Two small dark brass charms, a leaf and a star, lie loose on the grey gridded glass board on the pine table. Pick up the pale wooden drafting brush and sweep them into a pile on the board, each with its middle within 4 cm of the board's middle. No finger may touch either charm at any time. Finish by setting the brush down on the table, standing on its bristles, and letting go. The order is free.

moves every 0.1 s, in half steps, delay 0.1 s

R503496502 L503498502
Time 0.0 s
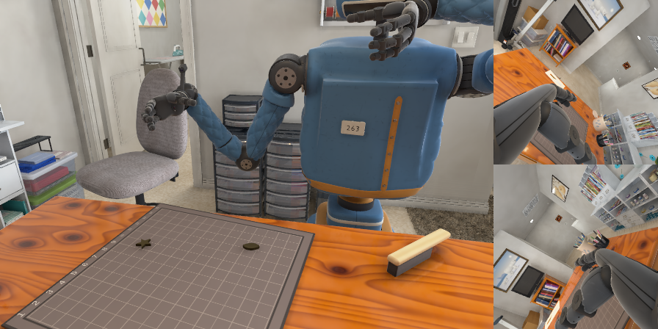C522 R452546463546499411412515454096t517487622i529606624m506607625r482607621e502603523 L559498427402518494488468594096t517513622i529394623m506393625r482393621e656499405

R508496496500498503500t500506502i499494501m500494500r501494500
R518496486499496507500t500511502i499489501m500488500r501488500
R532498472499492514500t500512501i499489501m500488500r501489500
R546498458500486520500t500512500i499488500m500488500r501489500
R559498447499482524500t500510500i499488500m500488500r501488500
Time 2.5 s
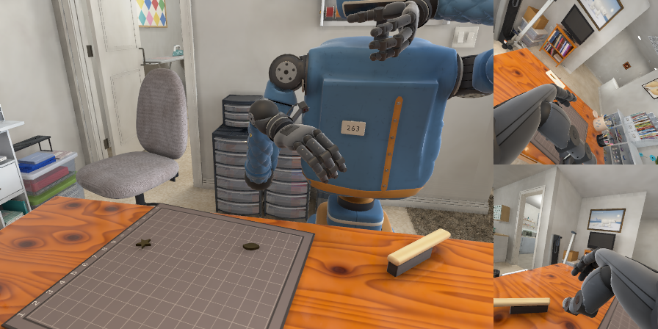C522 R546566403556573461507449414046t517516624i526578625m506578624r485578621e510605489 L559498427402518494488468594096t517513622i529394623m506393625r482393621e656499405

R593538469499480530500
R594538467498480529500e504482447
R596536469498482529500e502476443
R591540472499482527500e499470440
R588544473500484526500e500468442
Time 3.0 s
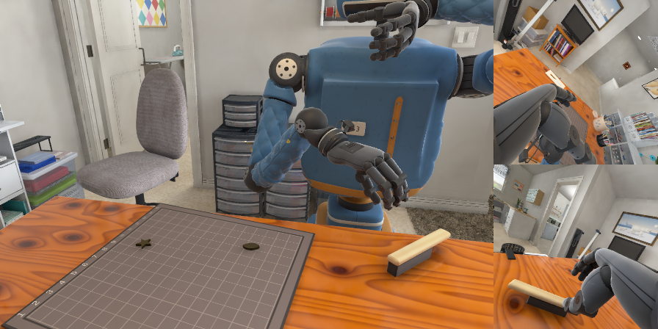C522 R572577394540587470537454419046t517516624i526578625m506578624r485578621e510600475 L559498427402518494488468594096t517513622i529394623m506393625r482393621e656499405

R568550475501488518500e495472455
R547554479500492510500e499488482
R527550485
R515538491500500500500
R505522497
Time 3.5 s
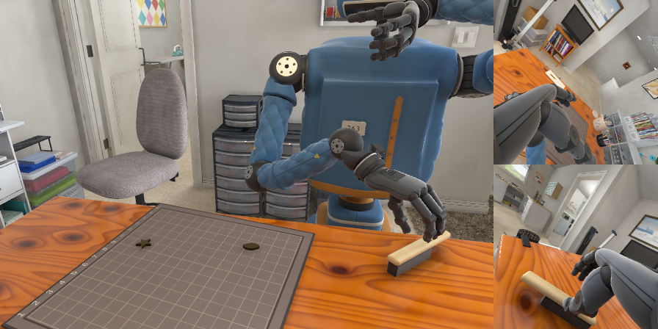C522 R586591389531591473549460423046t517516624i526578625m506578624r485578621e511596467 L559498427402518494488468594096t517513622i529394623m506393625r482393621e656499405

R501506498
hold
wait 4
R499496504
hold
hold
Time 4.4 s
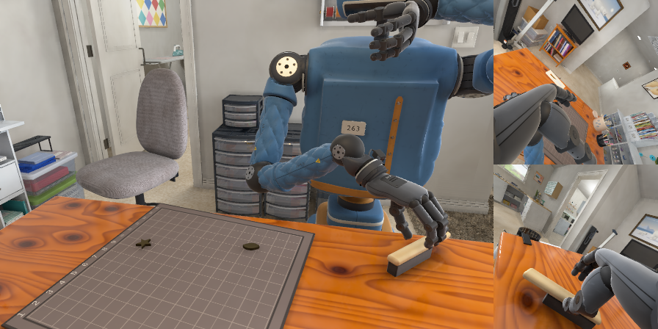C522 R586593388531591473549460423046t517516624i526578625m506578624r485578621e511596468 L559498427402518494488468594096t517513622i529394623m506393625r482393621e656499405

hold
R502504501
R502512501
R500520503
R500524503t500503500i500497500m500498500r500497500
R500520503t500506500i499495500m500495500r500495500
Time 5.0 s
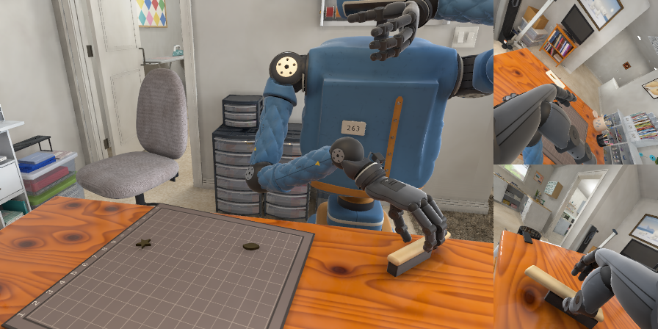C522 R586596388531591473549460423046t517516624i526578625m506578624r485578621e511597470 L559498427402518494488468594096t517513622i529394623m506393625r482393621e656499405

R502514501i499494500r500495500
Rt500501500i500499500m500500501r500496500
Rt500507499i500496499m500499500
Rt500501500i500499500m500498500
Rt500505499i500495499m500497499
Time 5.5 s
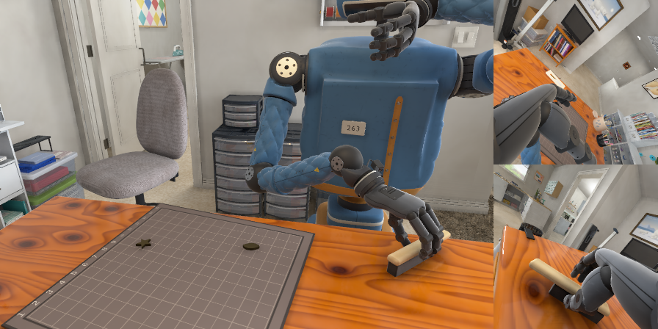C522 R586599388531591473549460422035t517522623i526572625m506574625r485572621e511598471 L559498427402518494488468594096t517513622i529394623m506393625r482393621e656499405

R500498503t500498500i500501500m500498500
Rt500501500i500498500m500497500r500497500
Rt500498500i500497500m500496500r500495500
Rm500495500r500495500
R500498503500500503500i500496500m500495500r500494500
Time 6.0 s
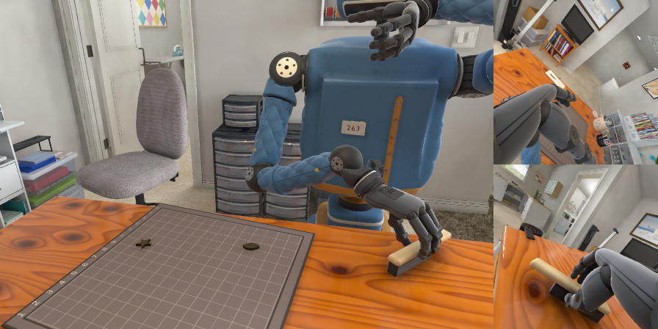C522 R586600388531591473549460423029t517523623i526569624m506569624r485569621e511598471 L559498427402518494488468594096t517513622i529394623m506393625r482393621e656499405

Ri500496500m500495500r500494500
R502498501500500500500t500499500m500495500r500494500
Ri500496500m500495500r501494500
Ri500496500m500495500r500500499
Ri500496500m500499500
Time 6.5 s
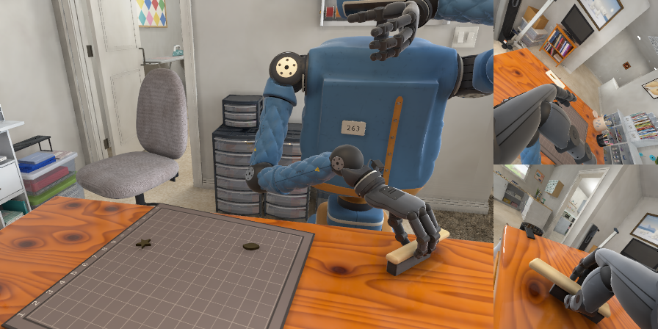C522 R586600388530591473549460422026t517521623i525564624m506562625r486561622e511598471 L559498427402518494488468594096t517513622i529394623m506393625r482393621e656499405

R500496503m500501500r500502500
R500484503t501511499i500496499m500497499r500499500
R498468503500502500500t502521496i499491497m500494498
R486456504500508500500t502528493i499487495m500491497r500497499
R472456506500516500500m500491496r500497499
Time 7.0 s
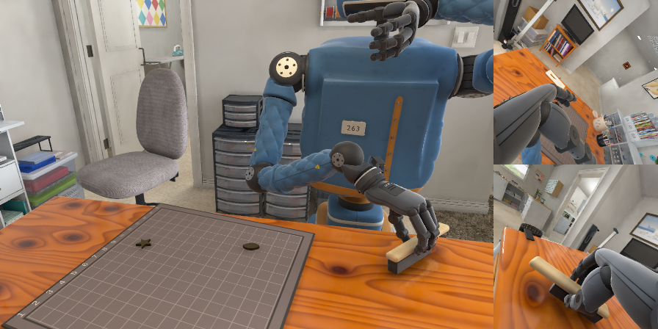C522 R586597389530591473549461422022t517522623i525561625m506561625r486562621e511598470 L559498427402518494488468594096t517513622i529394623m506393625r482393621e656499405

R457470509501526498500t502527492i499484494m500489496
R446488513503532500500
R440496514503536500500
R442498513503536500500
R442498513502536501500
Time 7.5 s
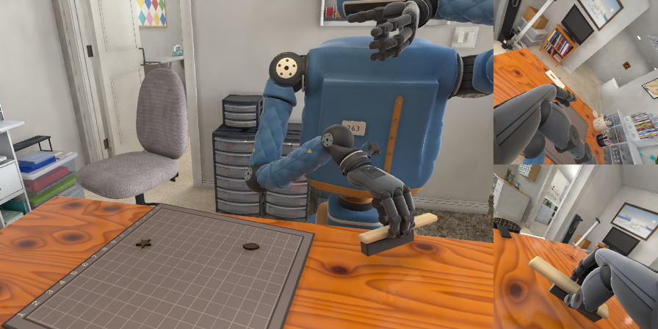C522 R573591391524592468527462412021t517522624i525560624m506559625r486561621e511600475 L559498427402518494488468594096t517513622i529394623m506393625r482393621e656499405

R440498511502536501500
R439498513503536500500
R440498514503536500500t503529491i499486495
R442498513504536501500
R443498511504536501500
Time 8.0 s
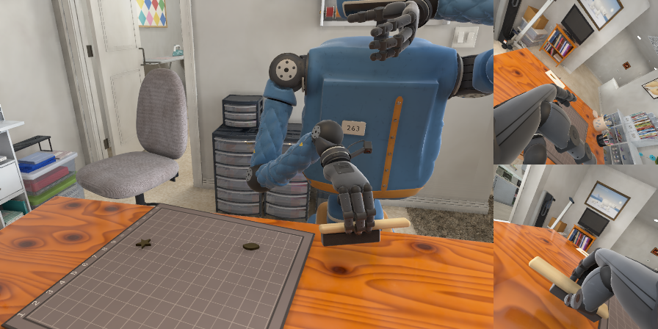C522 R555591394511592463492464407021t517522624i525560624m506559625r486560621e512603483 L559498427402518494488468594096t517513622i529394623m506393625r482393621e656499405

R443496511502536501500
R442498513502536501500e501502506
R442498513503536500500e499502502
R440496511503536500500
R443496511503536500500
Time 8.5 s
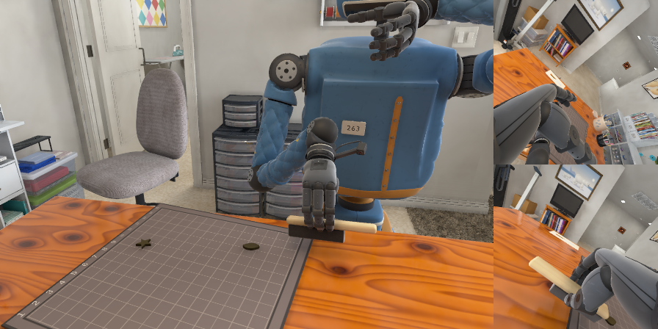C522 R539591396500593464464466413021t517523624i525560624m506559625r486560621e513604484 L559498427402518494488468594096t517513622i529394623m506393625r482393621e656499405

R443498511503536500500
R442500513502536501500
R442502513503534502500
R447506509504532501500
R455510508503528500500e497498498
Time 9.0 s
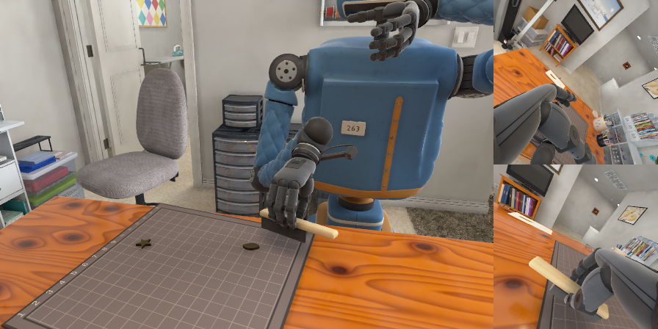C522 R522591399488594468436468430021t517523624i525560624m506559625r486560621e515605485 L559498427402518494488468594096t517513622i529394623m506393625r482393621e656499405

R468510508500520500500
R481508505500512500500
R490502503502506501500
hold
hold
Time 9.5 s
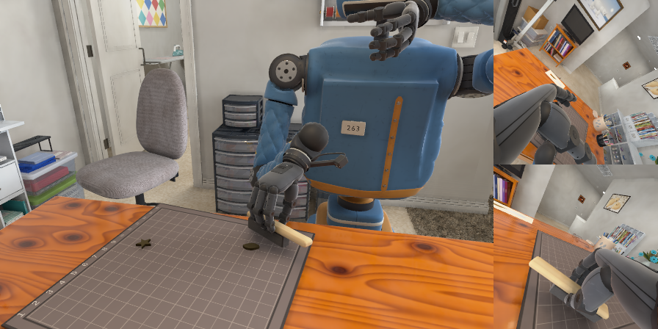C522 R514594401484595472425470441021t517523624i525560624m506559625r486560621e514605485 L559498427402518494488468594096t517513622i529394623m506393625r482393621e656499405

hold
hold
R502498501
R503498502
hold
R502496501
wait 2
R500500500502500497500
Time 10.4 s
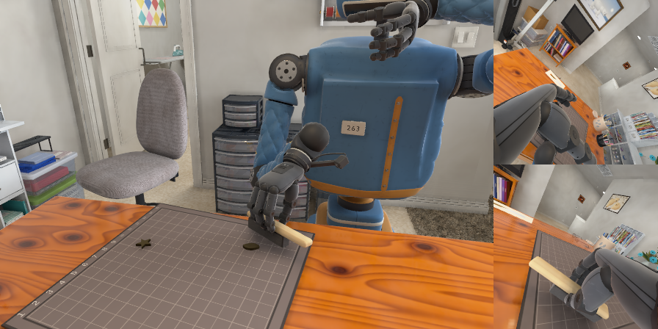C522 R514594400483595472425470441021t517523624i525560624m506559625r486560621e514605485 L559498427402518494488468594096t517513622i529394623m506393625r482393621e656499405

R498506499507502495500
R495510496509502492500
R494512495513500490500
R495510496512500491500
R494508498508502493500
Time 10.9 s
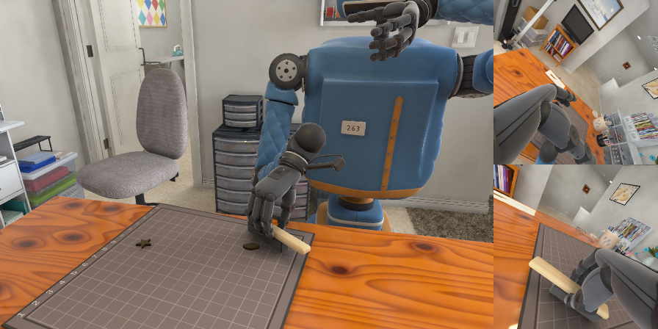C522 R513597399490598481423480439021t517523624i525560624m506559625r486560621e516604482 L559498427402518494488468594096t517513622i529394623m506393625r482393621e656499405

R485502490
R474498482
R464498474
R455498470
R450496466499500502500
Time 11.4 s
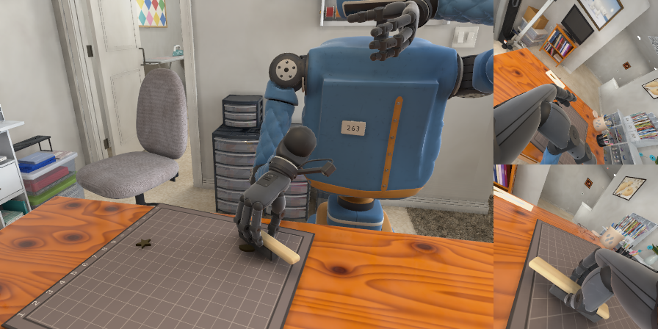C522 R507599394492598483422483439021t517523624i525560624m506559625r486560620e514603479 L559498427402518494488468594096t517513622i529394623m506393625r482393621e656499405

R452496464498500503500
R453496466e474484482
R452496467
R450496466498500503500
R453496466
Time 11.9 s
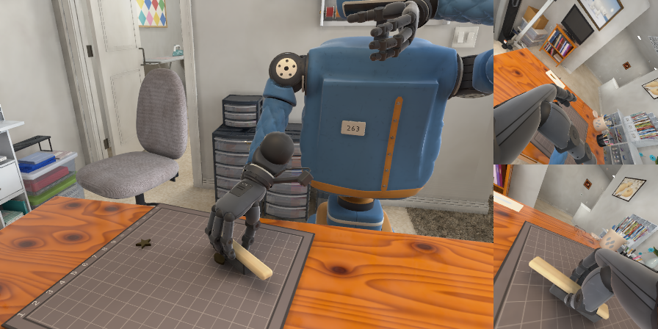C522 R493599384490598483423482439021t517523624i525560624m506559625r486560620e508599474 L559498427402518494488468594096t517513622i529394623m506393625r482393621e656499405

R455496467t504529491i499486495r500499500
R460496471
R470496479499500502500
R480492487
R492482497
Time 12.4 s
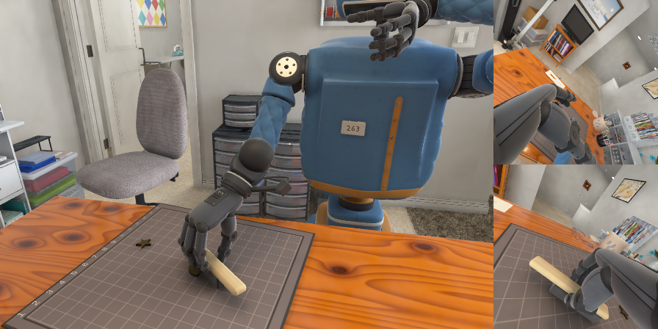C522 R482599376489598482423480439021t517523624i525560625m506560625r486561621e504594469 L559498427402518494488468594096t517513622i529394623m506393625r482393621e656499405

R499470504497502500500
R493462512497508500500
R481460518500518500500
R463474521500526500500
R450490524500532500500
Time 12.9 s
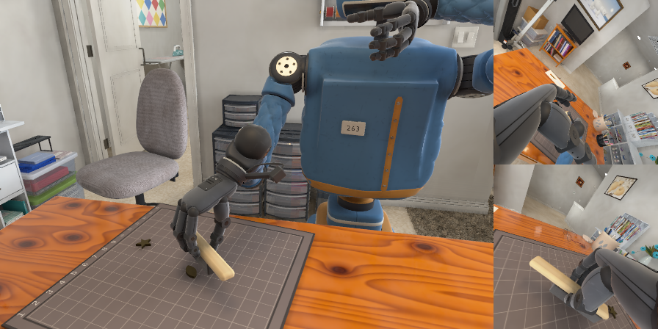C522 R478591378487598482418479447021t517523624i525560625m506560625r486561621e503592466 L559498427402518494488468594096t517513622i529394623m506393625r482393621e656499405

R445498528502536501500
R445496528502536501500e486488492
R443496527500536500500
R443496527500536500500
R446496526500536500500
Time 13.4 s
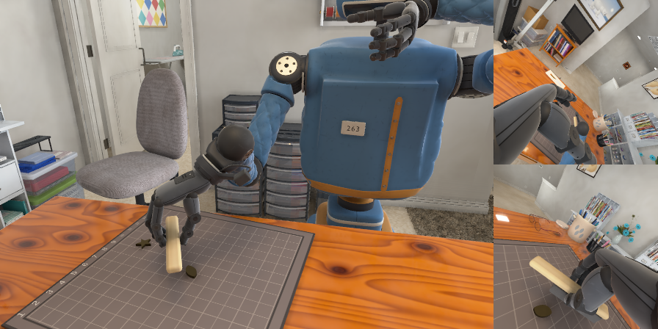C522 R462591385482598488405480478021t517523624i525560625m506560625r486561621e500590464 L559498427402518494488468594096t517513622i529394623m506393625r482393621e656499405

R446496526499536502500
R446496526500534503500
R445496528502534501500
R445494525500536500500
R446496526500536500500
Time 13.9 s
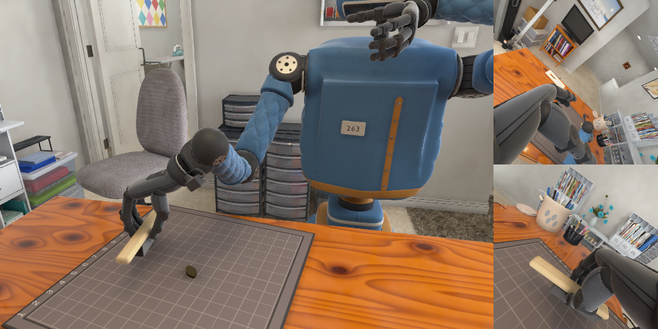C522 R446591392479598494403480511021t517523624i525560625m506560625r486561621e497585461 L559498427402518494488468594096t517513622i529394623m506393625r482393621e656499405

R446498526500534500500
R446502526500534500500
R451506523499532502500
R460510519499526502500
R470510515502520501500
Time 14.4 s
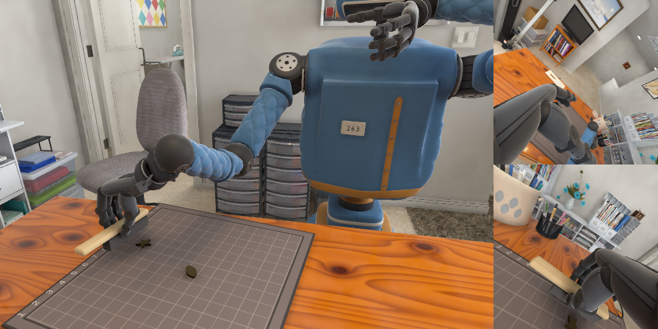C522 R431593398478598501411480541021t517523624i525560625m506560625r486561621e494578456 L559498427402518494488468594096t517513622i529394623m506393625r482393621e656499405

R481506511502512501500
hold
hold
R503496502
hold
hold
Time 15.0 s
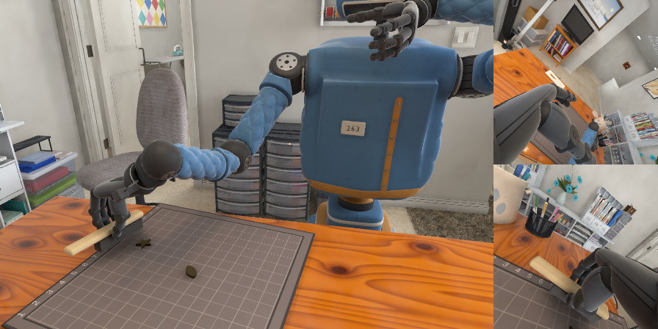C522 R427594400478598503415479548021t517523624i525560625m506560625r486561621e492576455 L559498427402518494488468594096t517513622i529394623m506393625r482393621e656499405

R504504501
R506512502
R506516502501498498500
R508514499
R517506491
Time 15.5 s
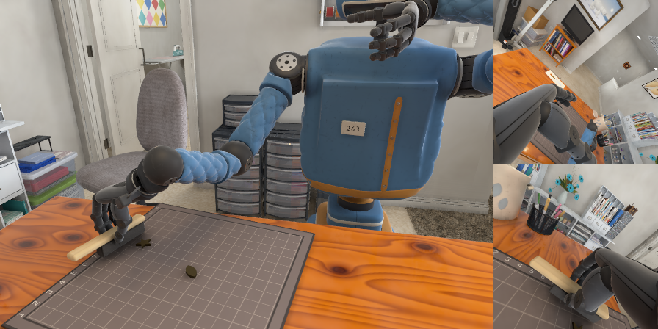C522 R428598400479598504414480547021t517523624i525560625m506560625r486561621e493577456 L559498427402518494488468594096t517513622i529394623m506393625r482393621e656499405

R528498481
R539496473
R547496466
R551494464
R553494462
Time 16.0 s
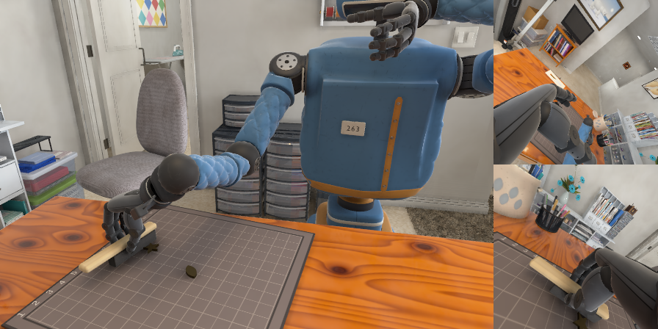C522 R437599393479598504414479547021t517523624i525560625m506560625r486561621e498576451 L559498427402518494488468594096t517513622i529394623m506393625r482393621e656499405

R553496462
R550496463
R547496466
R545496469t502529490i499486495r500499500
R534496476
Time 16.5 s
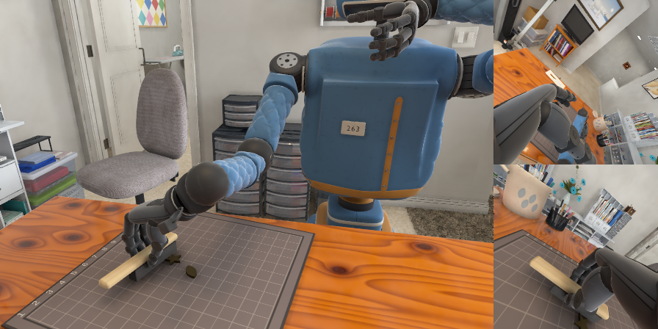C522 R451599382479598504414479547021t517523624i525560625m506560625r486561621e506571444 L559498427402518494488468594096t517513622i529394623m506393625r482393621e656499405

R523494487
R511482496
R498472506
R482462519498498499500
R467460535500494497500e467512522
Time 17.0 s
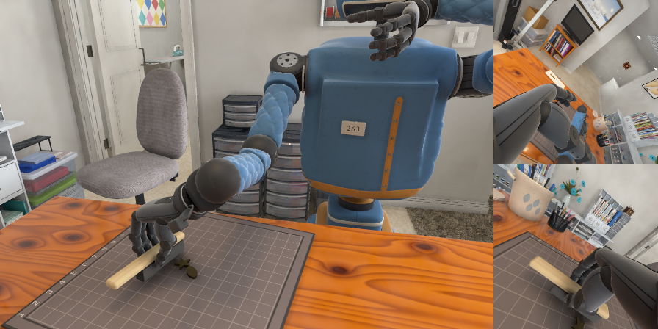C522 R454595380479598504414480546021t517523623i525560625m506560625r486561621e508568441 L559498427402518494488468594096t517513622i529394623m506393625r482393621e656499405

R451474553501490498500e456528539
R436490564500486500500e452540554
R430500570500486500500
R429498571500486500500
R431498571500486500500
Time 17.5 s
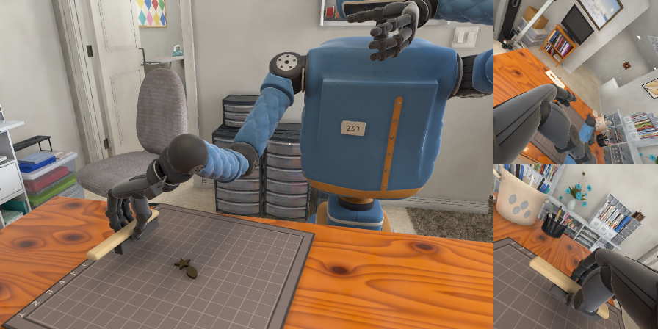C522 R437591395479598501409480537021t517523623i525561625m506560625r486561621e497577453 L559498427402518494488468594096t517513622i529394623m506393625r482393621e656499405

R431498571500486503500
R431502571500486503500
R434504568500486500500
R442508561500488500500
R452512551500490500500
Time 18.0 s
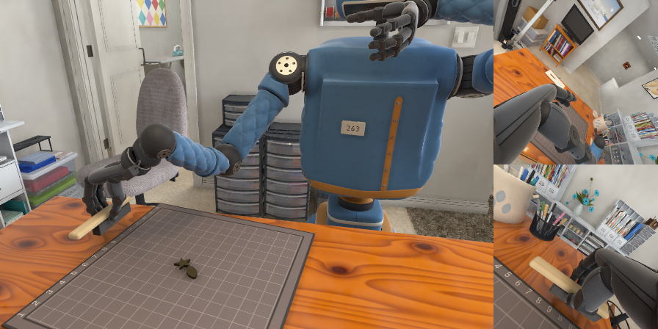C522 R418593414479598498405480524021t517523623i525561625m506560625r486561621e486584471 L559498427402518494488468594096t517513622i529394623m506393625r482393621e656499405

R467510535500492500500
R481504524
R493500512
hold
hold
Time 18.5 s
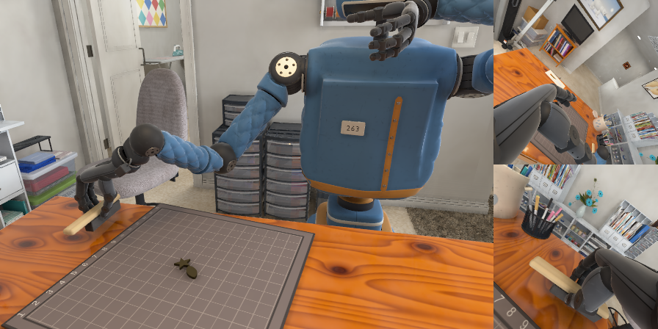C522 R411595421479598497404480519021t517523623i525561625m506560625r486561621e482586479 L559498427402518494488468594096t517513622i529394623m506393625r482393621e656499405

hold
R502502501
R502508501
R503512500502500501500
R503512500
R502510501
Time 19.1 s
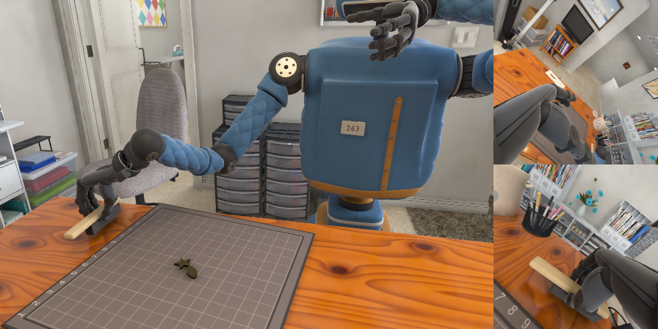C522 R411598420479598498404480519021t517523623i525561625m506560625r486561621e483586479 L559498427402518494488468594096t517513622i529394623m506393625r482393621e656499405

R502508501500502500500t503522494i499490496m500492496
R502504501t501508499i500496499m500497499r500499500
Rt500499500i500501500m500501500r500501500
Rt500499500i500501500m500501500r500502500
Rt500499500i500502500m500502500r500503500
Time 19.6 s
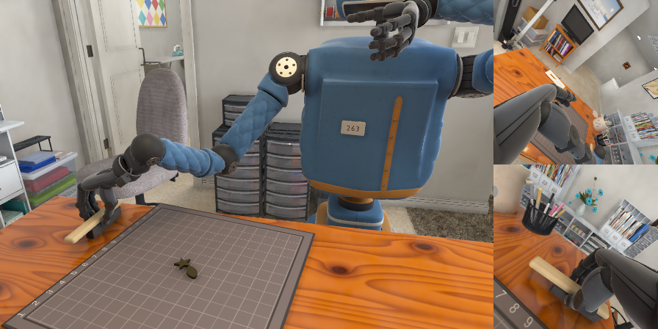C522 R411600420479598499404480520024t517521624i525562625m506561625r486562621e483587479 L559498427402518494488468594096t517513622i529394623m506393625r482393621e656499405

Rt500498500i500502500m500502500r500503500
Rt500496500i501507500m500507500r499507500
Rt500492499i501512500m500514499r499510500
Rt500490500i501515500m500516499r499511500
Rt500495500r499511500
